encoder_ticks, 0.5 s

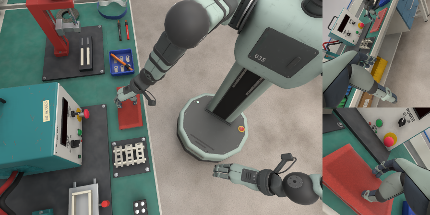R joints 118 -3 -20 123 7 33 45, 427 -376 30, 2 -1 -100, 70 -71 3, 44, tips 13 11 105, 20 67 105, 5 68 105, -9 34 55. L joints 128 30 28 115 3 -13 -83, 447 91 120, 0 -1 -100, -26 96 -1, 81, tips 13 10 103, 18 -89 104, 3 -89 105, -11 -90 102. Torso joints 733. Camera 637 -78 760, -35 -22 -91, -58 81 3
3392,2017,1817,3448,2125,2425,2564,44,13,11,105,20,67,105,5,68,105,-9,34,55,3500,2391,2370,3352,2083,1904,1109,81,13,10,103,18,-89,104,3,-89,105,-11,-90,102,733

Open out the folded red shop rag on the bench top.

3414,2015,1813,3459,2119,2414,2553,44,13,11,105,20,68,105,5,67,105,-8,33,56,3500,2391,2369,3352,2083,1904,1109,81,13,10,103,18,-89,104,3,-89,105,-11,-90,102,733
